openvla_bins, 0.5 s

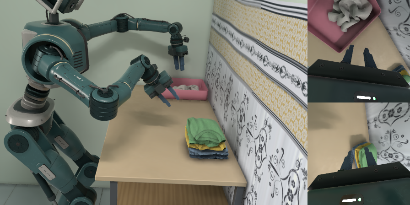R 76 -9 1345, 61 65 45, 78 -60 -19, 35. L 139 -185 1751, 14 93 35, 57 22 -79, 32. Base. Camera 646, 6 -93 -37

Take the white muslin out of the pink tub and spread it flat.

128 128 128 128 128 128 81 131 122 161 140 139 140 74 128 128 128
